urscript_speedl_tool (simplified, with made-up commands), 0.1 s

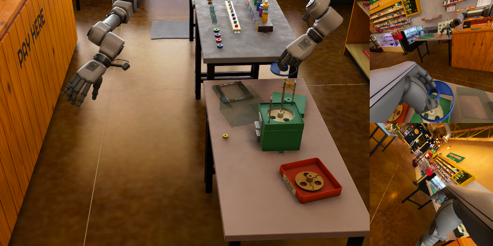R -359 895 1399, -36 90 -24, -35 -37 -86, 96, tips 15 -12 123, 26 105 124, 5 106 125, -16 106 122, -40 102 103. L 371 847 1565, -28 91 30, 74 0 68, 24, tips 15 -28 124, 22 -67 126, 5 -67 125, -12 -43 56, -28 -40 51. Base. Camera 1179, 0 58 81, 100 1 0

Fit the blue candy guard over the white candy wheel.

right: speedl(in_tool([0.000, 0.000, 0.000, 0.00, 0.00, 0.00]), a=5)
right: rq_move(0)
right: set_thumb([0.000, 0.000, 0.000])
right: set_index([0.000, 0.000, 0.000])
right: set_middle([0.000, 0.000, 0.000])
right: set_ring([0.000, 0.000, 0.000])
right: set_little([0.000, 0.000, 0.000])
left: speedl(in_tool([-0.090, -0.078, 0.001, 0.08, 0.02, -0.20]), a=5)
left: rq_move(230)
left: set_thumb([0.000, 0.000, 0.000])
left: set_index([0.000, 0.000, 0.000])
left: set_middle([0.000, 0.000, 0.000])
left: set_ring([0.000, 0.000, 0.000])
left: set_little([0.000, 0.000, 0.000])
set_base([0.000, 0.000, 0.00])
